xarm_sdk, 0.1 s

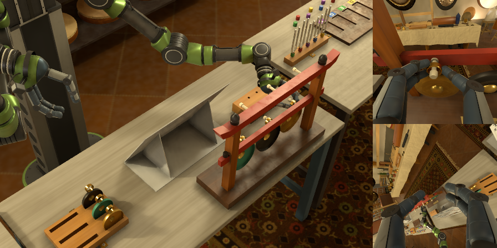R 670 -318 710, 58 34 -74, -45 -63 -64, 40, tips 0 -28 145, 12 28 147, -12 29 146. L 762 548 210, 96 5 -29, 0 -99 -16, 22, tips 0 21 145, 12 -18 146, -12 -19 146. Base. Camera 1518 -728 1587, -50 48 -72, 69 73 1
right.set_servo_cartesian([669.6, -318.0, 709.6, -139.1, -12.3, -45.9])
right.set_gripper_position(267)
right.move_thumb(0.0, -28.5, 145.3)
right.move_index(11.5, 27.9, 146.7)
right.move_middle(-11.5, 28.6, 146.2)
left.set_servo_cartesian([761.6, 547.7, 209.6, -151.5, -70.6, -27.2])
left.set_gripper_position(146)
left.move_thumb(0.0, 20.6, 144.7)
left.move_index(11.5, -17.9, 146.3)
left.move_middle(-11.5, -18.6, 146.4)
base.move(0.0, 0.0, 0.0)

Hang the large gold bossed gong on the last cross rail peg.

right.set_servo_cartesian([669.4, -318.1, 709.8, -139.0, -12.3, -45.9])
right.set_gripper_position(268)
right.move_thumb(0.0, -28.7, 145.4)
right.move_index(11.5, 28.0, 146.7)
right.move_middle(-11.5, 28.9, 146.2)
left.set_servo_cartesian([761.4, 547.2, 209.5, -151.6, -70.6, -27.1])
left.set_gripper_position(152)
left.move_thumb(0.0, 22.5, 144.7)
left.move_index(11.5, -19.9, 146.3)
left.move_middle(-11.5, -20.6, 146.4)
base.move(-0.2, -0.2, 0.0)
